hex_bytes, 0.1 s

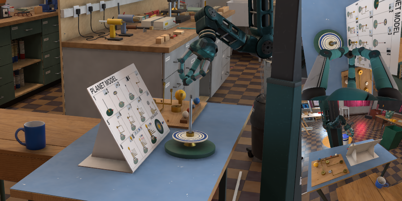R 120 394 1706, -54 80 -27, -66 -20 72, 15, tips 0 -18 152, 8 5 148, -17 10 152. Base. Camera 647, 0 27 96, 100 0 0

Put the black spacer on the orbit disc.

82F76E836840822799FF7800800800800800800800800800800800800
